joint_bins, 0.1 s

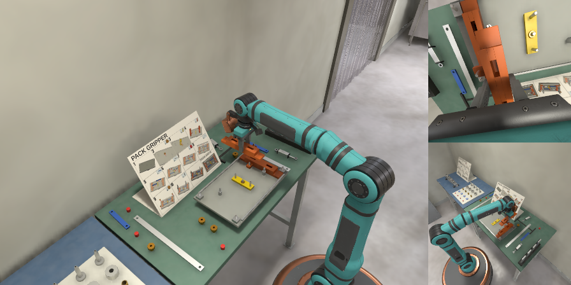R joints 11 -3 97 0 86 -11, 612 -110 171, 0 0 -100, 0 100 0, 40. Base. Camera -21 850 1130, 50 -59 -63, -77 -63 -2

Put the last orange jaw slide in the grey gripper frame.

120 125 131 128 128 136 60 128 128 128
